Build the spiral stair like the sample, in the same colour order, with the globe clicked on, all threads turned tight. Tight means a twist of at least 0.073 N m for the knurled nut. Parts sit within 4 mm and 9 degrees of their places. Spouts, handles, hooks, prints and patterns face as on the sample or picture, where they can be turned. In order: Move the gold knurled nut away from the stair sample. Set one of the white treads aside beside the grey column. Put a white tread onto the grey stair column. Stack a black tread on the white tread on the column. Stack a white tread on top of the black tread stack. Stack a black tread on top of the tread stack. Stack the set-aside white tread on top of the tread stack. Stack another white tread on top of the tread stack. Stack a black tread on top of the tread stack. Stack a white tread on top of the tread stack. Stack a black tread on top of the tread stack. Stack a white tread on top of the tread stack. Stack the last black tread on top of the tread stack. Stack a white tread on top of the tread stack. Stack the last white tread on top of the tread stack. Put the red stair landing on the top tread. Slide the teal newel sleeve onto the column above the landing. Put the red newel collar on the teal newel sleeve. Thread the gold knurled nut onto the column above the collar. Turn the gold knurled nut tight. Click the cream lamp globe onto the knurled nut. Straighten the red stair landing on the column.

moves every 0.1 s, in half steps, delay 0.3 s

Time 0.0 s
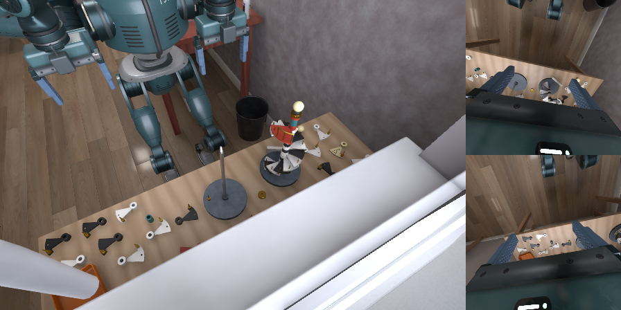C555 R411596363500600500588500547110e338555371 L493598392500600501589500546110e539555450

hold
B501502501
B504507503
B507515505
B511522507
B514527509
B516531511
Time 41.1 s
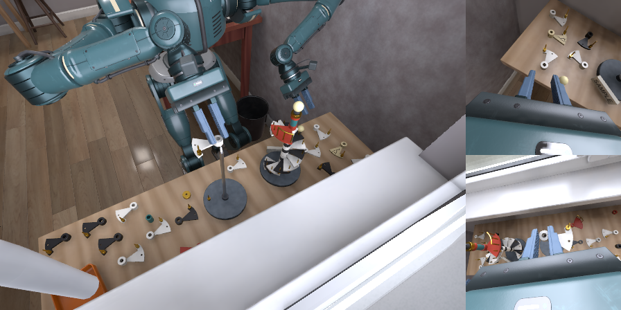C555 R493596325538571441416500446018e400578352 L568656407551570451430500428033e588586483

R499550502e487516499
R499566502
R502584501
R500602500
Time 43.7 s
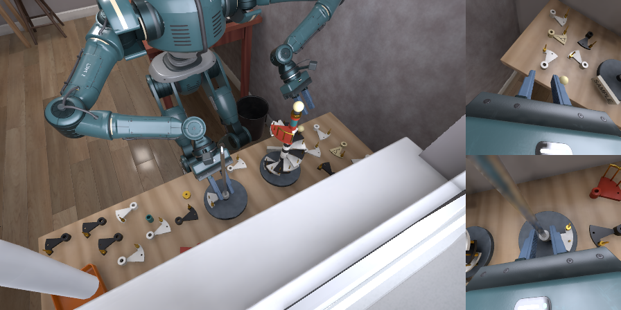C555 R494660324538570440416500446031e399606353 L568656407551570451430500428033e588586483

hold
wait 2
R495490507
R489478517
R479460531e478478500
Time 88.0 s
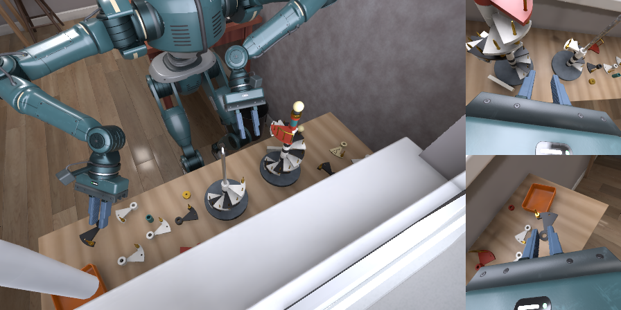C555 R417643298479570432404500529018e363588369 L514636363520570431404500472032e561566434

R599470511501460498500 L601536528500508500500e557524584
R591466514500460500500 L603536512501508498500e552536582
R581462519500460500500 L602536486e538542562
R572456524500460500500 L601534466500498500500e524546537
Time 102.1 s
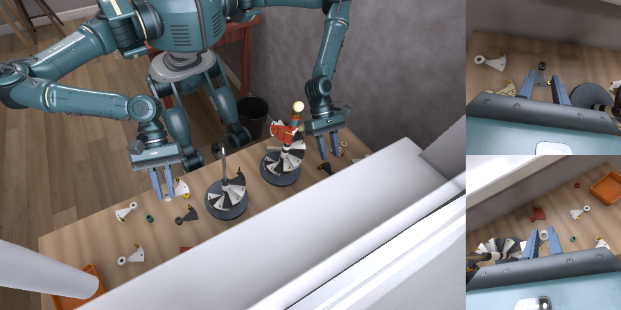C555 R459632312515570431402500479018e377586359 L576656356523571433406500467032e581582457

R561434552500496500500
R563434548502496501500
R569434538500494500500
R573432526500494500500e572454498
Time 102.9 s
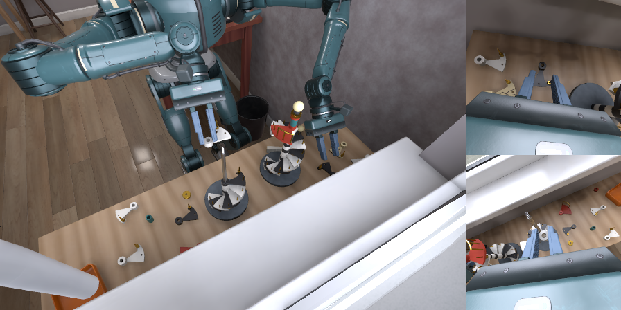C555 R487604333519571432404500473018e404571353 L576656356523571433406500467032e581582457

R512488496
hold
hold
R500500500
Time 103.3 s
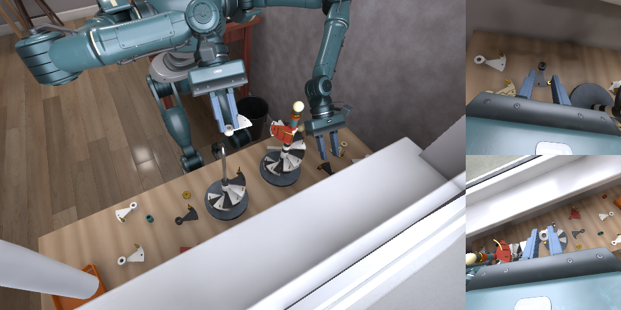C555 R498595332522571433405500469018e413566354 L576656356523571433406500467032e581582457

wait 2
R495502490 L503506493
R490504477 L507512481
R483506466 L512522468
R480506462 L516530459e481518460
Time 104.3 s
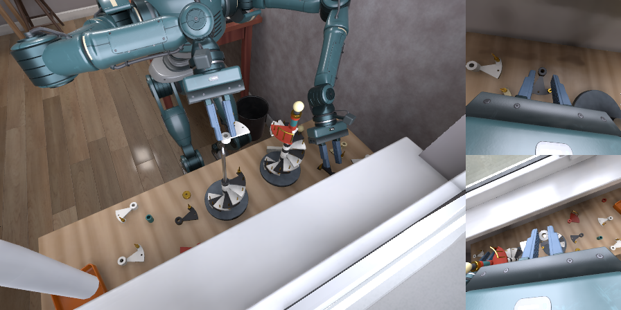C555 R495595326523571433405500469018e409567353 L578661350523571433406500467032e579585451

R499548502 L501510496e497508492
R499562502 Le500502500
R500582500
R500596500502500501500
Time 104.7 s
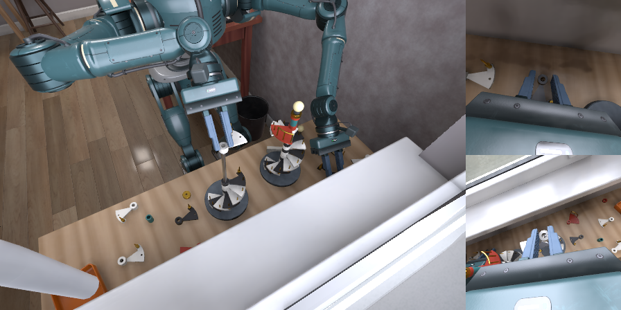C555 R494600323522570433405500469018e408570353 L580666345523571433405500467028e576589446

R499590502e502534494
R499576502
R502554501 L500500500
R502536501
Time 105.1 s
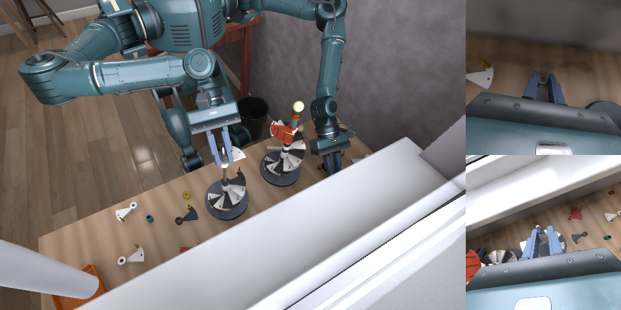C555 R494617323522571433405500469018e408578351 L580666345523571433405500467020e576589446

R499528502
R499530502
R500526500
R500518500
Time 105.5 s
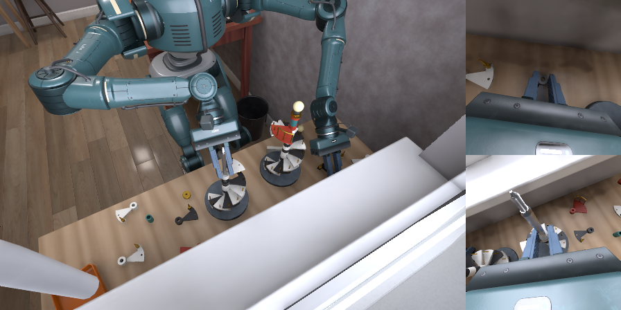C555 R494629323522571433405500469018e408583350 L580666345523571433405500467020e576589446

R500510500
hold
hold
R500502500
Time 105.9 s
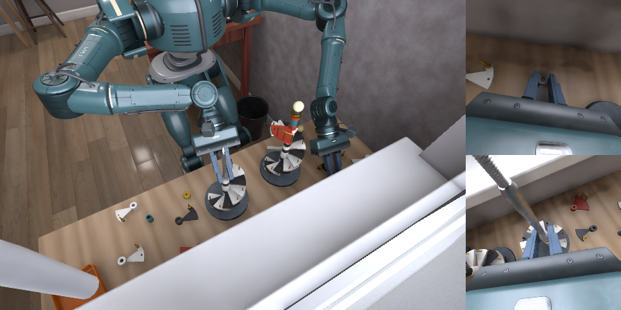C555 R494634323522571433405500469018e409586350 L580666345523571433405500467020e576589446

R500500500502500501514
hold
hold
hold
hold
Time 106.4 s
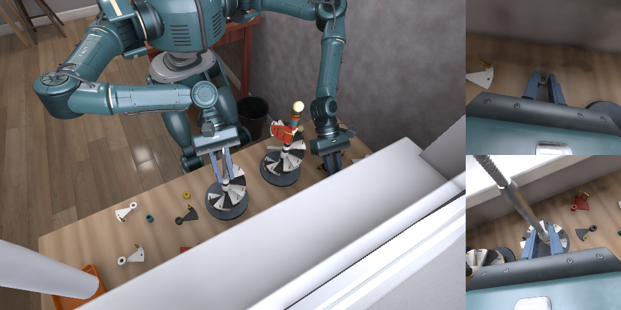C555 R494634323522571433405500469025e409586350 L580666345523571433405500467020e576589446

hold
R497490507 L500486500
R493478519 L500468500
R488460536 L495440507
R477452543500502500500e488470504 L486420514500502500500e516462532
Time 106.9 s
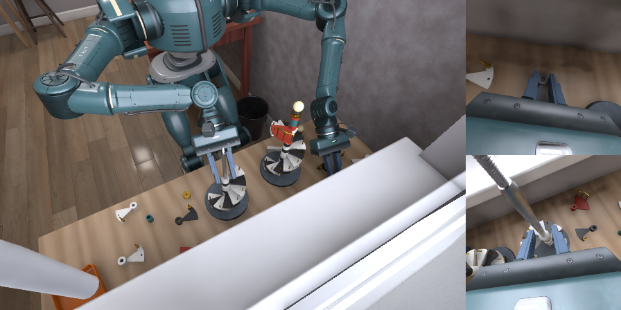C555 R494634323522571433405500469032e409586350 L580666345523571433405500467020e576589446

R453470521500506500500 L468414533500504500500
R429500490500510500500 L452420552500504500500
R418524464500514500500 L444426562500506500500
R414536450500514500500 L440430565500506500500e514452557
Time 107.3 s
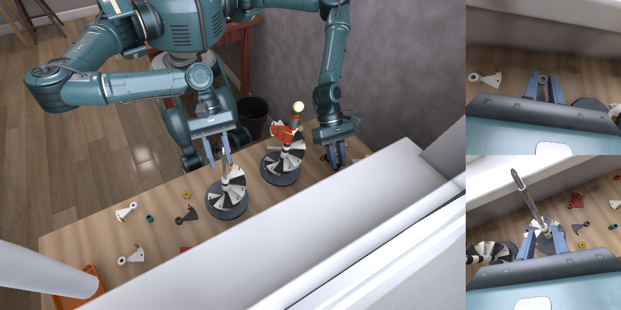C555 R491626330522571433405500469032e407582351 L578652347523570433405500468020e578583450

R415542443500514500500 L440432565502506501500
R415544443500514500500 L439432564502506501500
R415544443500514500500e441516524 L433430556500508500500
R415544443500514500500e442512527 L427428545500510500500
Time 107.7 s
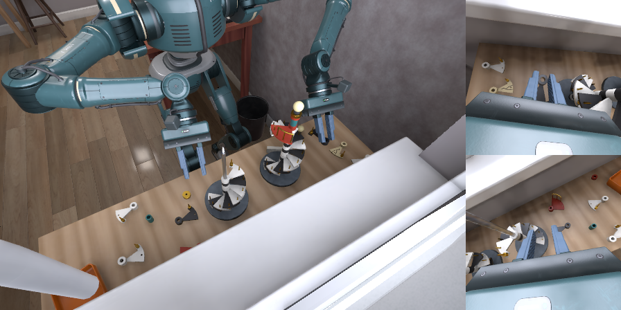C555 R473631322515571431402500479032e392584353 L566636360520570432404500472020e582573462

R413542443500514500500e447514527 L417430526502514501500
R412544444500514500500e454514525 L410434506502518501500
R417542444500514500500 L407442479500522500500
R417542444500514500500 L407450457500524500500e465466448
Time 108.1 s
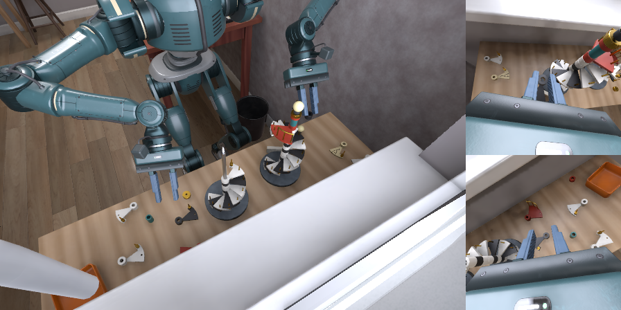C555 R454641310508571430401500489032e379588358 L552621371516570431402500478020e582565471

R422538448500514500500 L410460439500526500500e460472437
R428536453500512500500 L414464430500526500500e457480429
R447524464500510500500 L416468424499526502500e455490427
R467516479500506500500 L418470425499526502500e453498428
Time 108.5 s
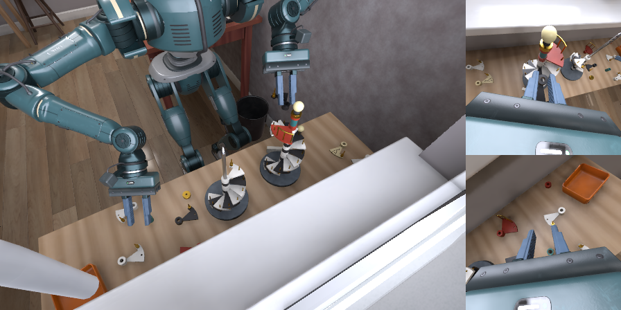C555 R436650298501571429400500499032e370591364 L532609366504571430400500494020e577557464

R487508490 L419472426500526500500e450504429
L419470426500526500500e448508430
R500500500 L424472432499524502500
L431476439497522501500
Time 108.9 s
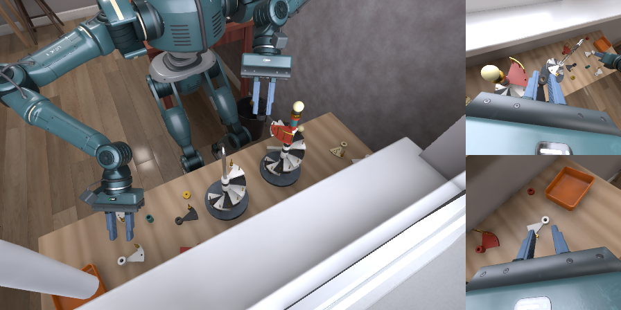C555 R426655292496571429400500505032e367592366 L514602349491571430401500513020e567554449

L451482455498516499500
L472488472500510500500
L488494487
hold
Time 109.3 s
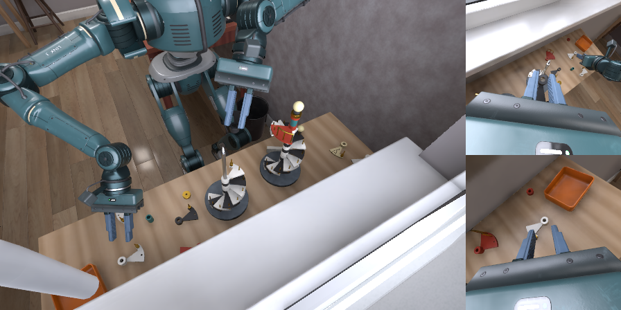C555 R426655291496571429400500505032e367592366 L499597335479571433405500530020e556557435

hold
hold
hold
L496502488
L492504476
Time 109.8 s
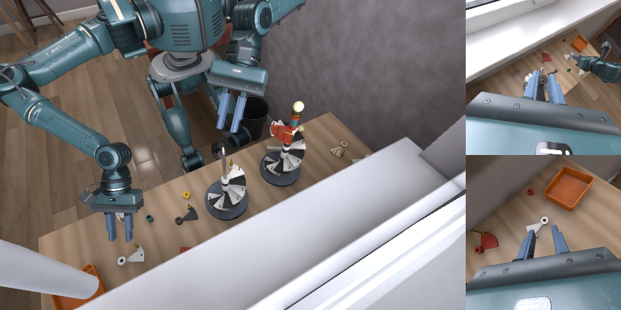C555 R426655291496571429400500505032e367592366 L496596333477571433406500533020e552558431

L487506467
L488508465
L492512476
L498518489
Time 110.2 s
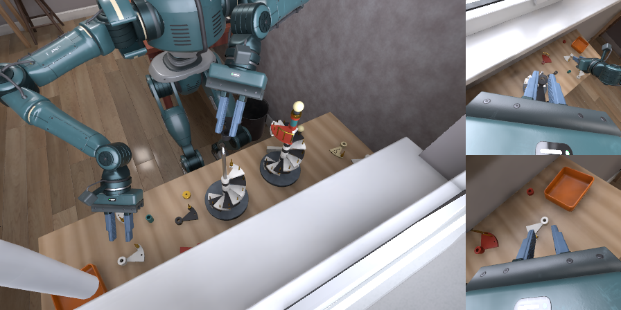C555 R426655291496571429400500505032e367592366 L495596329477571433406500533020e550559429

L501530498
L500544500
L500560500
L501576498
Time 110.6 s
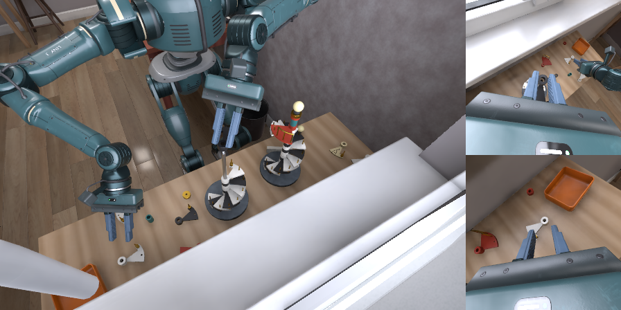C555 R426655291496571429400500505032e367592366 L494599325477571433406500533020e546562425

L500586500
L500588500
L500566500e498520493
L500540500
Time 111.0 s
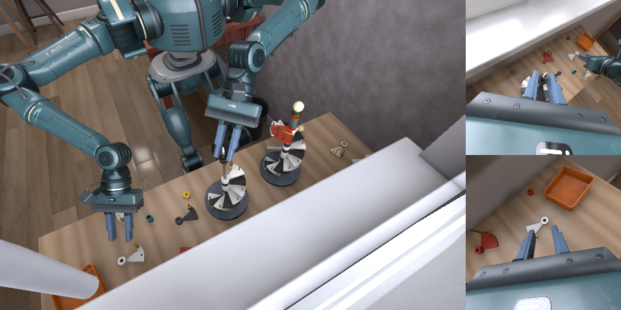C555 R426655291496571429400500505032e367592366 L494613325477571433406500533020e548566424

L500516500
hold
L500500500
hold
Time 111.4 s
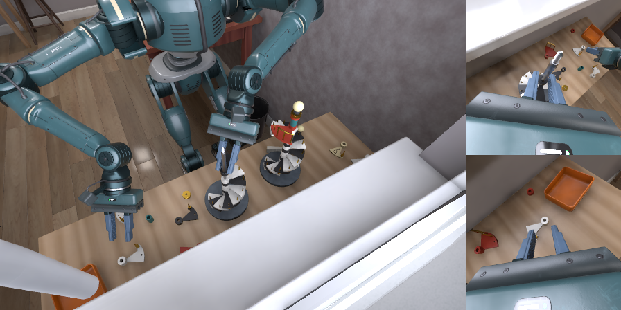C555 R426655291496571429400500505032e367592366 L494626325477571433406500533020e548571423

hold
R499506491 L501508498
R497512480500502500500 L501516498
R497524464 L500524500
R496532455500502500500 L500528500
R495534457500502500500 L500526500
R496528466 L501518498
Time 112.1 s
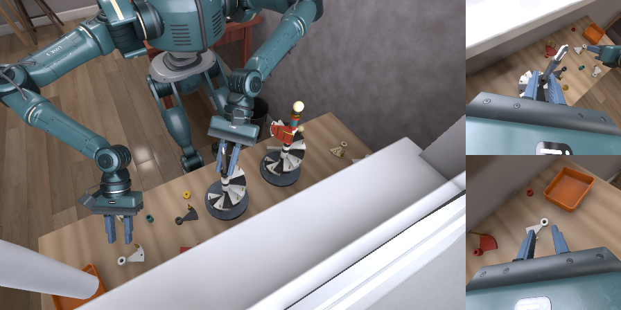C555 R426656289496571429400500506032e368592365 L494628325476571433406500533020e548573422

R498524478 L500510500
R499520487
R500512494
hold
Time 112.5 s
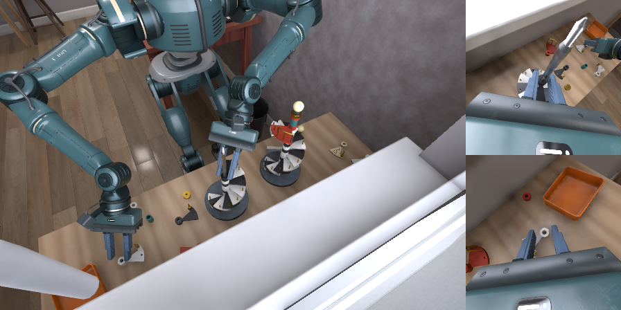C555 R425662281495571430400500507032e373595362 L494632325476570433406500533020e548575422

R500500500
R500500500500500500468
hold
hold
hold
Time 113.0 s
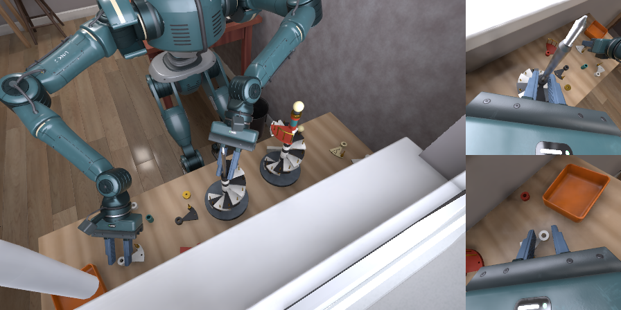C555 R424665279495571429400500507032e374596361 L494632325476570433406500533020e548575422

hold
hold
hold
hold
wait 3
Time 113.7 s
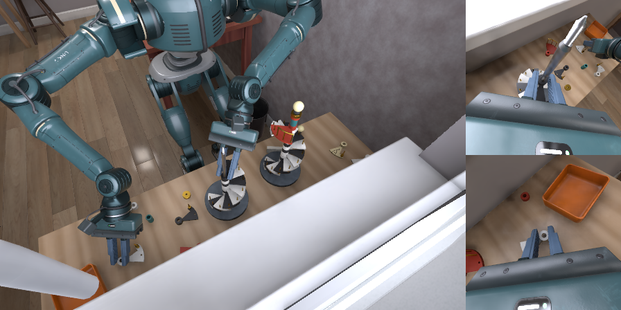C555 R424665279495571429400500507019e374596361 L494632325476570433406500533020e548575422

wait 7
R501502498
hold
hold
hold
L500504500
L500500500501500498513
hold
hold
hold
hold
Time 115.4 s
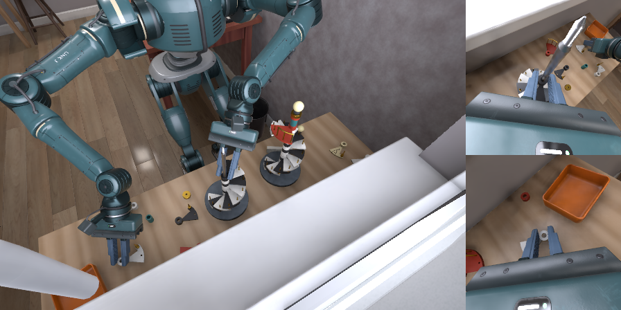C555 R424665279495571429400500507018e374596361 L494632325477570433406500533025e548575422

hold
R500490500 L503490508
R502472501 L507478520
R506442502500498500500e487476506 L513458537
R512424509500494500500e481470510 L518448552
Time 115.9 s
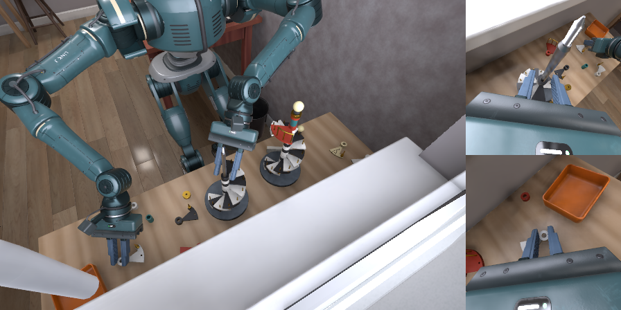C555 R424665279495571429400500507018e374596361 L494632325477571433406500533033e548575422

R531422525500482500500 L530448567500498500500
R549434539500470500500 L539460577
R557442546500464500500 L547472585502498501500e559464570
R561446547500462500500 L555480590502496501500e559470579
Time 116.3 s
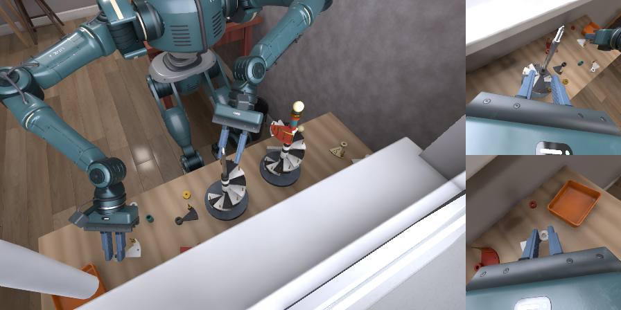C555 R426652281498571429400500503018e372592362 L497623334477570433406501533033e554568428

R559448547498462499500 L559486592500494500500e559480585
R559448547498462499500 L564492589e557492591
R558448548500462500500 L574500580502494501500e554502592
R560448549500464500500 L585510568502492501500e549514590
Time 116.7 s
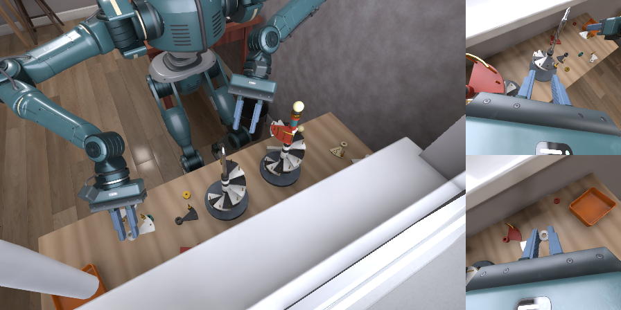C555 R439640290516571431403500477018e367588365 L508616353479570432405500530033e566560443

R561448547500464500500 L594522550501492498500e543524583
R561448547500462500500 L600534535501492498500e536532574
R559450547500462500500 L600542518502492501500e527534558
R558448548501462498500 L604546508502490501500e522538547
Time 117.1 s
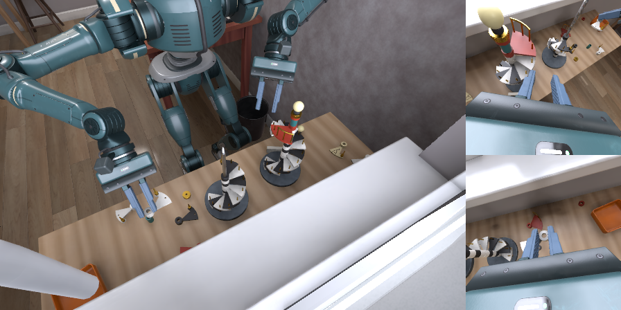C555 R452628301534570438413500451018e365586367 L524617369482570431403500525033e578561462

R558448548501464498500 L604548502500490500500e517534539
R558448548500464500500 L603548501500490500500
R558448548500462500500 L603548501500490500500
R558448548500462500500 L604548504501490498500
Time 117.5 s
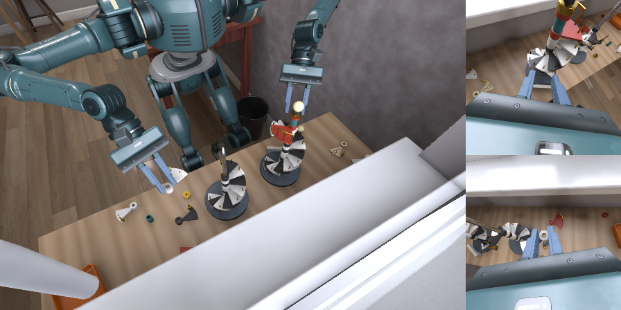C555 R466616312552570452432500427018e368582365 L548627373487570430402500518033e585570478

R558448548500464500500 L602546503501490498500
R558450548500464500500 L600546502500490500500e505520510
R555452545500464500500 L603546501500490500500e504524506
R551456541500468500500 L603546501500490500500e504532500
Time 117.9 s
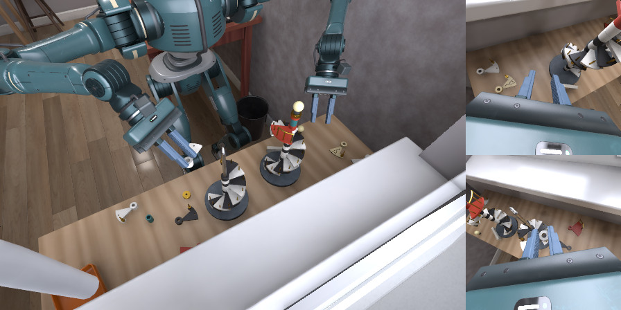C555 R477606322562571466452500412018e372580363 L567636373492571430401500512033e586575482

R537466532500476500500 L600546502500492500500
R522478519500484500500 L600546502500492500500
R510490508 L595544503500490500500
L585538501500492500500
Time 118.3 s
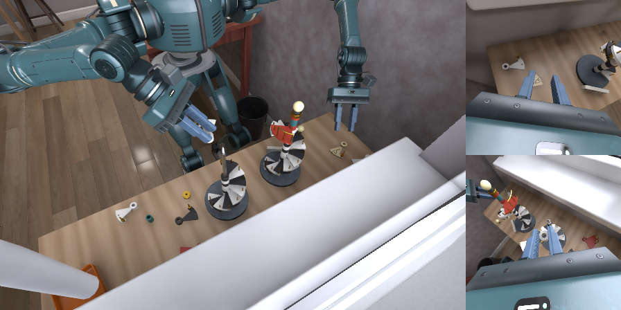C555 R489596331568571482475500403018e380576359 L589646373496571429400500505033e588581483

R500500500 L562528501501494498500
L538518502
L517508500
hold
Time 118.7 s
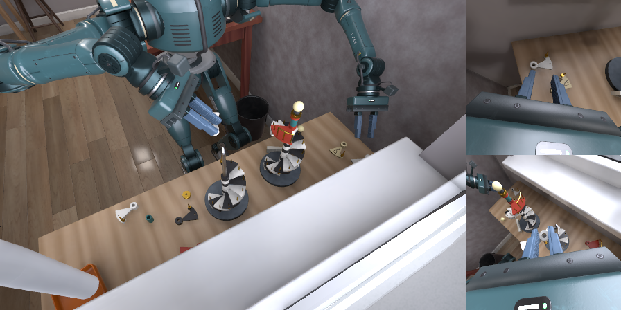C555 R491594333569571486480500402018e383574358 L609655374500571429400499499033e588590481

hold
hold
hold
R506502490
R514502475
